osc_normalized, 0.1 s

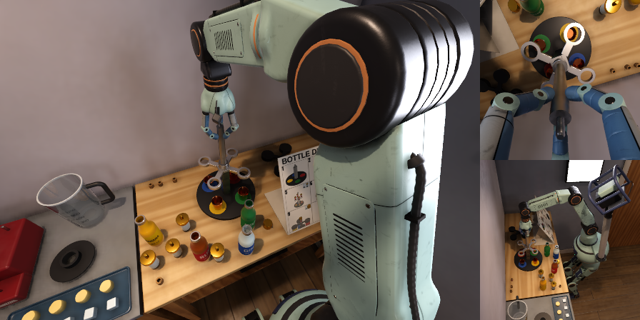R 498 53 330, 0 0 -100, 76 65 0, 16, tips 0 -16 146, 14 7 146, -13 8 146. Base. Camera 46 179 712, 63 -26 -73, -39 -92 0

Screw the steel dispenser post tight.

[0.004, -0.003, 0.000, 0.005, 0.012, -0.344, 0.99, 0.000, 0.000, 0.000, 0.000, 0.000, 0.000, 0.000, 0.000, 0.000, 0.000, 0.000, 0.000]
